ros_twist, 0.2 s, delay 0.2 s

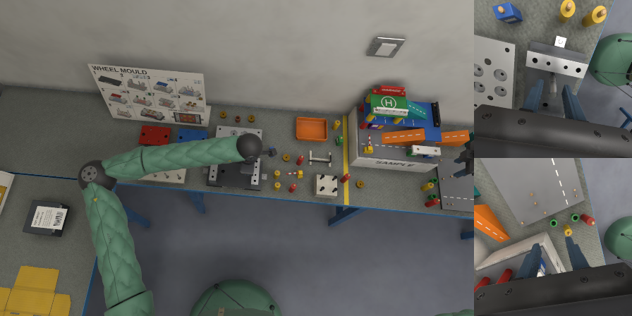R 643 -800 173, 0 0 -100, -96 28 0, 44. L 671 -48 96, 0 0 -100, -99 10 0, 34. Base. Camera 280 -7 1248, 35 0 -94, 0 -100 0

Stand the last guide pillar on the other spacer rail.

right_twist: {linear: {x: -0.001, y: -0.002, z: -0.001}, angular: {x: 0.00, y: 0.00, z: 0.00}}
right_gripper: {position: 0.044}
left_twist: {linear: {x: 0.013, y: 0.114, z: 0.059}, angular: {x: 0.00, y: 0.00, z: 0.00}}
left_gripper: {position: 0.034}
cmd_vel: {linear: {x: 0.000, y: 0.000}, angular: {z: 0.00}}
